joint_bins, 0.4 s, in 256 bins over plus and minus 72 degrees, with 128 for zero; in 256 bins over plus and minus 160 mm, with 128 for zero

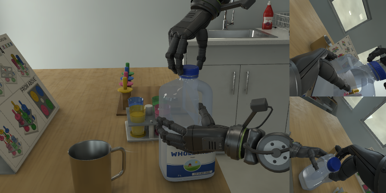R joints 92 29 -112 120 41 -62 85, 459 -8 245, 1 0 -100, 91 41 1, 47, tips 12 10 105, 20 69 106, 5 68 105, -8 34 55, -18 33 50. L joints 7 25 -42 84 0 19 129, 484 20 152, 19 -97 18, -96 -15 22, 81, tips 12 9 104, 18 -87 105, 3 -88 106, -10 -88 102, -24 -87 86. Torso joints 924. Base. Camera 685 610 407, -20 -92 -33, -98 21 -1

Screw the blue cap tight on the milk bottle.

126 141 125 130 124 134 123 92 129 134 127 128 127 127 128 127 127 128 128 126 128 128 126 128 128 128 128 128 128 128 255 128 128 128 128 128 128 128 128 128 128 128 128 128 128 128 128 128 128 128
